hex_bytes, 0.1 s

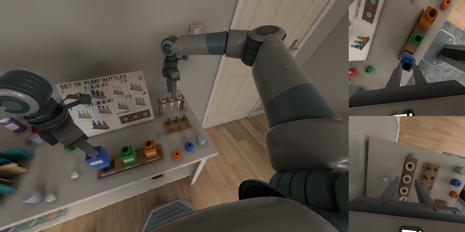R -15 430 576, 0 100 0, 39 0 -92, 56. L -302 402 191, 0 100 0, 82 0 -57, 33. Base. Camera 1382, 1 74 67, 100 -1 0

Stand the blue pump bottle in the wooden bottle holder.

7FB80083380080080090080180182E800800800C68800800800
